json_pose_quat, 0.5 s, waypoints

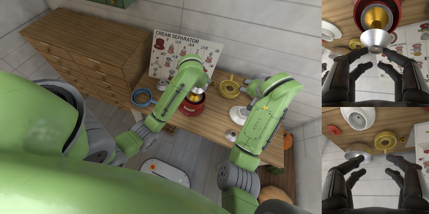R 599 -226 232, 63 -10 -77, 15 99 0, 47, tips 18 -31 146, 18 31 146, -18 31 147, -18 -31 147. L 567 11 218, 58 -20 -79, 30 95 -2, 28, tips 18 22 147, 18 -22 147, -18 -13 144, -18 13 144. Base. Camera 93 25 734, 44 19 -88, 40 -92 0
{"right": {"position": [0.599, -0.226, 0.232], "rotation": [0.339, 0.072, 0.938, -0.026], "gripper": 0.047, "thumb": [0.018, -0.031, 0.146], "index": [0.018, 0.031, 0.146], "middle": [-0.018, 0.031, 0.147], "ring": [-0.018, -0.031, 0.147]}, "left": {"position": [0.567, 0.011, 0.218], "rotation": [0.317, 0.143, 0.936, -0.059], "gripper": 0.028, "thumb": [0.018, 0.022, 0.147], "index": [0.018, -0.022, 0.147], "middle": [-0.018, -0.013, 0.144], "ring": [-0.018, 0.013, 0.144]}, "base": [0.000, 0.000, 0.000]}

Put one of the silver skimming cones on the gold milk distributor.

{"right": {"position": [0.599, -0.225, 0.232], "middle": [-0.018, 0.031, 0.146], "ring": [-0.018, -0.031, 0.146]}, "left": {"position": [0.566, 0.012, 0.162], "rotation": [0.316, 0.141, 0.936, -0.064], "gripper": 0.013, "thumb": [0.018, 0.015, 0.145], "index": [0.018, -0.012, 0.144], "middle": [-0.018, -0.014, 0.144], "ring": [-0.018, 0.014, 0.144]}}
